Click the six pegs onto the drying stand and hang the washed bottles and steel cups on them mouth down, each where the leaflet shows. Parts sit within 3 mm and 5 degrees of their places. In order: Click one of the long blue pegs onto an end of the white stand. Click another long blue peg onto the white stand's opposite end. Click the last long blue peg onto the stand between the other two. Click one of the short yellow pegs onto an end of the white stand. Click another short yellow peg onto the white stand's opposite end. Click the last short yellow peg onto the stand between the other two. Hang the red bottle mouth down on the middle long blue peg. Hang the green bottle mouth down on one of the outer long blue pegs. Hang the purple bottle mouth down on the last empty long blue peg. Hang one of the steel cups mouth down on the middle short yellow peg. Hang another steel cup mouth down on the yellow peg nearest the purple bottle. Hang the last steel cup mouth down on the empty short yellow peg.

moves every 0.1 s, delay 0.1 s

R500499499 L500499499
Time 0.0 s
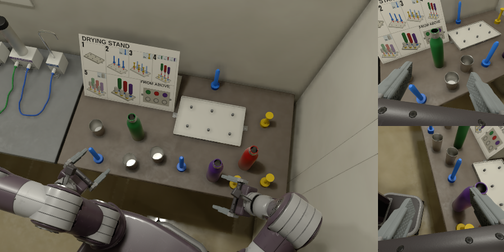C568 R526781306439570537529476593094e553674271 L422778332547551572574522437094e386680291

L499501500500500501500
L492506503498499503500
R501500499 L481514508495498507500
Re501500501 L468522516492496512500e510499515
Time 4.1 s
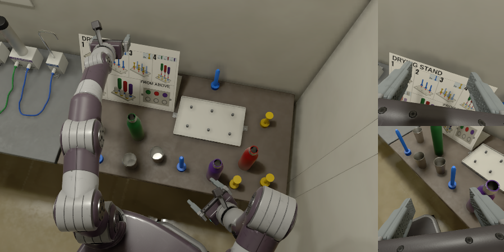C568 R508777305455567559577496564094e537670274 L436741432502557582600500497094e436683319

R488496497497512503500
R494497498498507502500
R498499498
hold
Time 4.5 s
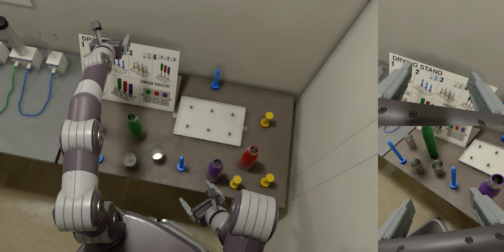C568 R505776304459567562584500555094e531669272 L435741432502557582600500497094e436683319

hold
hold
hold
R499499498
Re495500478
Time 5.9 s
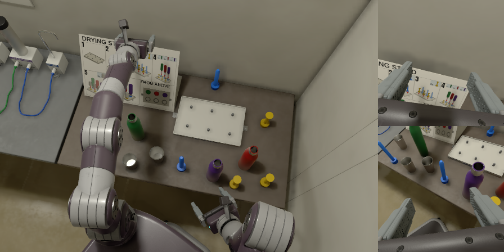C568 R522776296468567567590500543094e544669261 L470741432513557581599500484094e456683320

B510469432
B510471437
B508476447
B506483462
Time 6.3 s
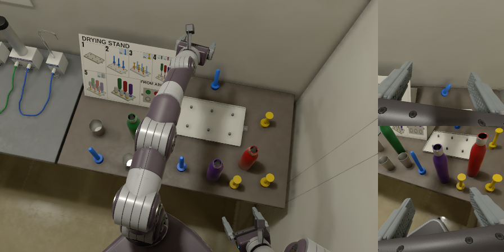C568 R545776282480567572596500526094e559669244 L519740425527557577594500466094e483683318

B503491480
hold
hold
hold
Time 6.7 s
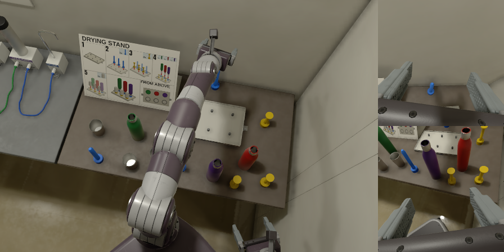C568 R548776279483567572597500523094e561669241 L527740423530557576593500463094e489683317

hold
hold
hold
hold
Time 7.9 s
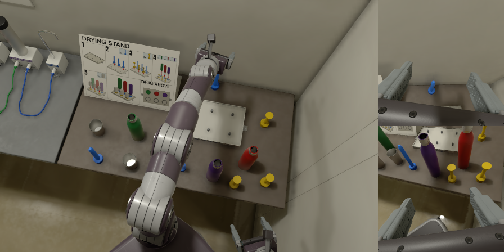C568 R548787280483567572597500523094e561678241 L527751423530557576593500463094e489692317

R499523498e499524499 L499522498e500523500
R500521498e500522499 L499520498e500522500
R500520498e500520500 L500519499e500521500
R500520499e500521500 L500519499e500521501
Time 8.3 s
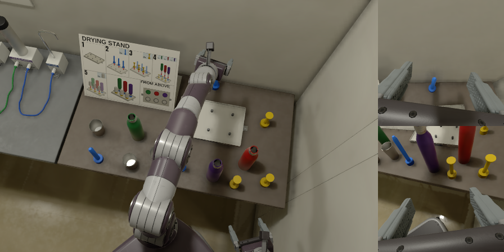C568 R548796279483567572597500523094e561688241 L527761423530557576593500463094e489702317

R500517499e500518500 L500516499e500519500
R500510499e499511499 L500509498e499514499
Re500503500 Le500505499
Re500501501 Le500501500
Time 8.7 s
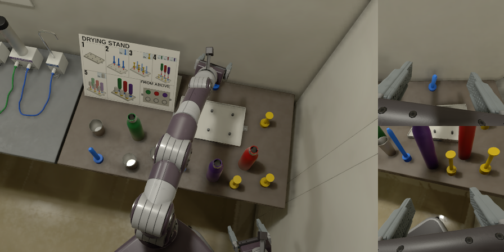C568 R548800280483567572597500523094e561693240 L527764423530557576593500463094e489707317

hold
Re500501500 Le500501500
hold
Re496500495 L499505499500500500476e500499500
L499516500
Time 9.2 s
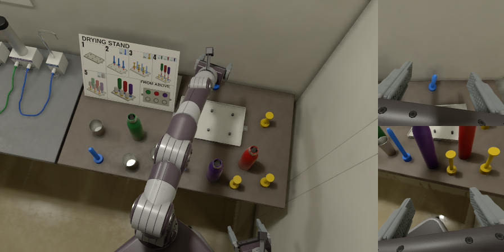C568 R548800280483567572597500523094e561693240 L527764423530557576593500463094e489707317

L499530501
R500499499 L500540502
L500546502
L500547501
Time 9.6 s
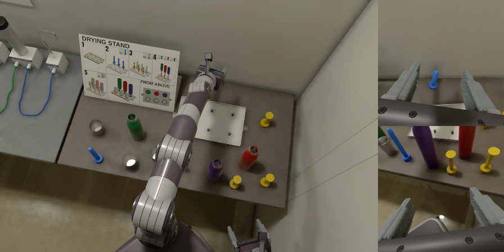C568 R548800279483567572597500523094e560693239 L527779424530558576593500463070e489720320

L500546501
L500546501
L501544503
L502540506
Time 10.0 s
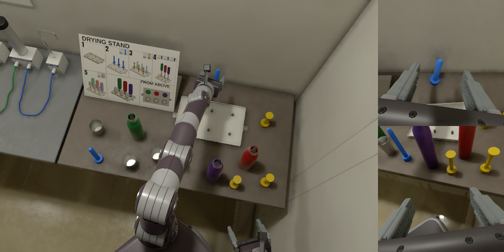C568 R548800279483567572597500523094e560693239 L527798425531558576593500463070e490738322

L503532509501499500500e505526514
Re501500502 L504523511e506518515
L503514508e504512512
L502505503e502507506
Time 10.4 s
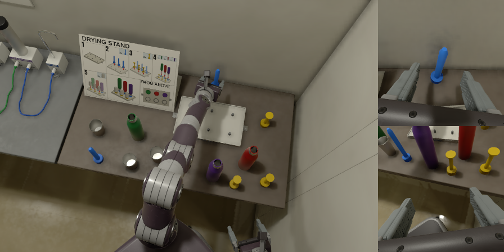C568 R548800280483567572597500523094e560693239 L529812430530557576593500464070e492747327

Le501502502
hold
hold
hold
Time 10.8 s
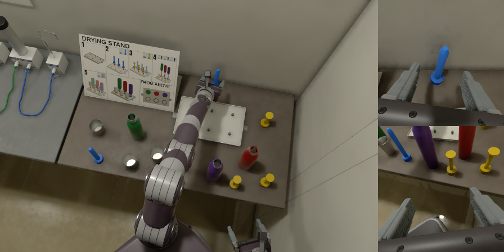C568 R548800279483567572597500523094e560693239 L529812430530557576593500464070e492748327

hold
L502504504
L504510509
L506516513
L507519516
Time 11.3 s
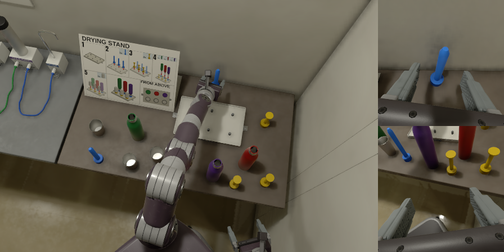C568 R548800279483567572597500523094e560693239 L531816434530557576593500464070e494752331

L507519516
L506517513
L505513510
L504509508
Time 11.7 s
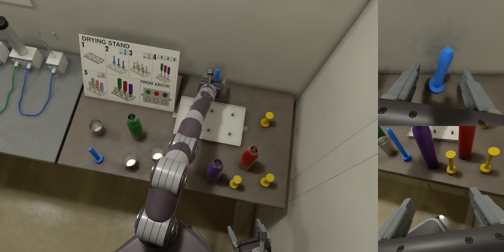C568 R548800280483567572597500523094e560693239 L533824441530557576593500464070e496759338

L502504504
hold
hold
hold
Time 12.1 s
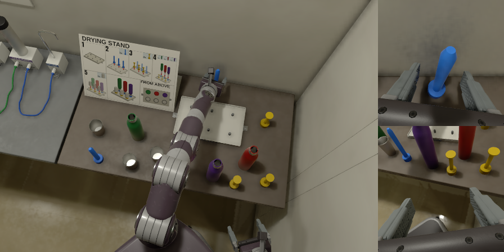C568 R548800279483567572597500523094e560693239 L534826442530557576593500464070e496761339

hold
L500499499500500500460
L500499499500500500460
L500499498500500500460
L500498498500500500469
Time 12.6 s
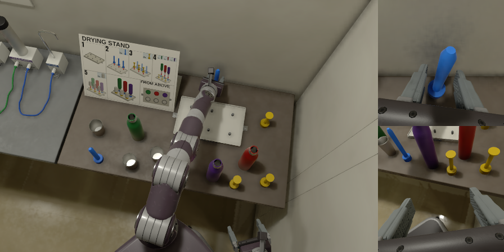C568 R548800280483567572597500523094e560693239 L534826442530557576593500464021e496761339

hold
hold
L499496498
L500485496500501500500
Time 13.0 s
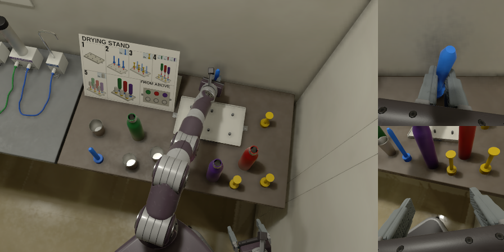C568 R548800280483567572597500523094e560693239 L534826442530557576593500464017e496760339

L501474492500502500500
L503470476500508500500
L505473460500514501500
L507480449500517500500
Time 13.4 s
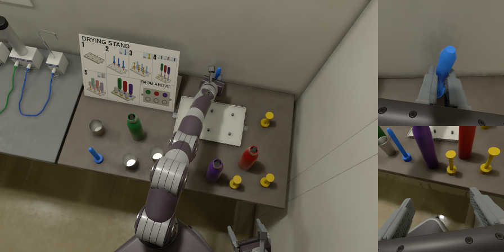C568 R548800280483567572597500523094e560693239 L535816435536557574590500457017e493752331

L508487444500518500500
Re500500499 L508490443500519500500e489468474
L508491443499519500500
L507492447499517500500
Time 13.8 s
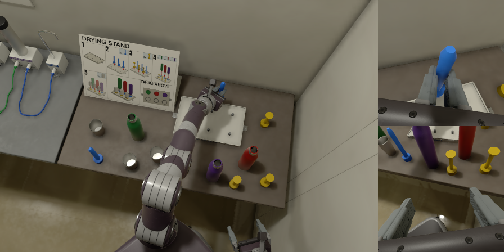C568 R548800280483567572597500523094e560693239 L538811413553557563576500435017e489739319

L506497452499515500500
L504505465499513500500
L503511478500510500500
L502510489500506500500
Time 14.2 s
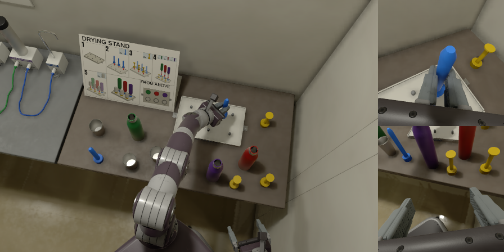C568 R548800279483567572597500523094e560693239 L540812395565557550561500421017e487732317

hold
hold
hold
L511499507
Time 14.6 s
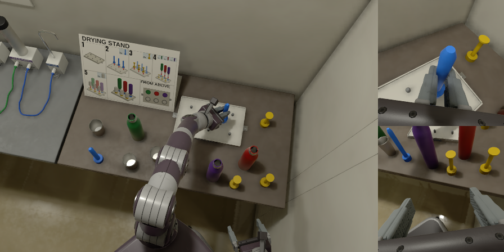C568 R548800280483567572597500523094e560693239 L541813394566557549559500420017e487732317

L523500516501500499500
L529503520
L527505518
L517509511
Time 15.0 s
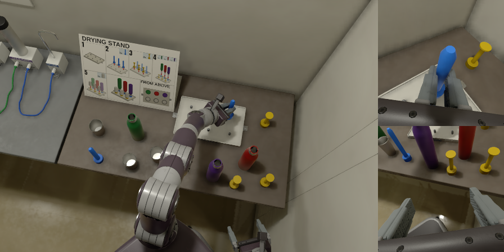C568 R548800280483567572597500523094e560693239 L550814401566557549559500419017e493737324

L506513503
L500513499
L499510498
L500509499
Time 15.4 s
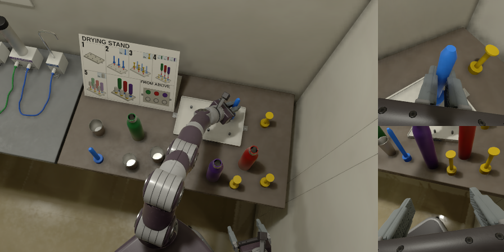C568 R548800279483567572597500523094e560693239 L553820403566556549559500420017e494742325

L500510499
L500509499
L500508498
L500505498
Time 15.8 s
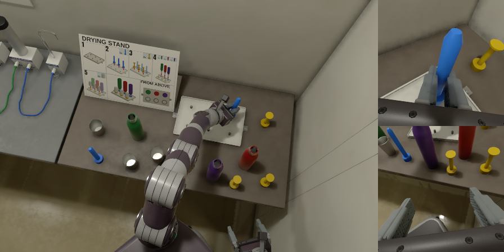C568 R548800280483567572597500523094e560693239 L553824403566556549560500420017e495746326

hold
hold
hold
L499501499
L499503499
